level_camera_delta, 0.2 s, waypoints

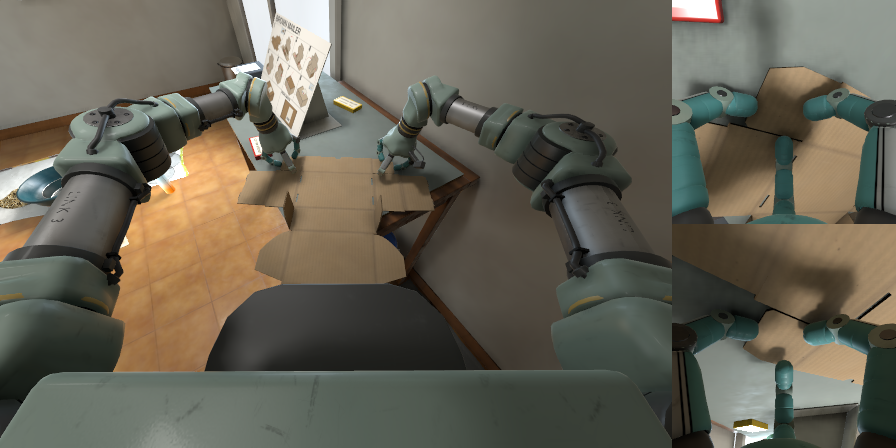R 158 473 569, -19 96 18, -98 -20 2, 42, tips 0 -33 134, 23 14 133, -24 14 133. L -149 473 583, 20 97 16, 53 -25 81, 43, tips 0 27 133, 29 -17 134, -24 -14 133. Base. Head 0 54. Camera 494, 0 81 59, 100 0 0

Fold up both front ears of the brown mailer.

R493489500500499501485t500508498i500500500m500500500 L505489500500500499486t500500501i493505498m500500500 B500500500 E499500
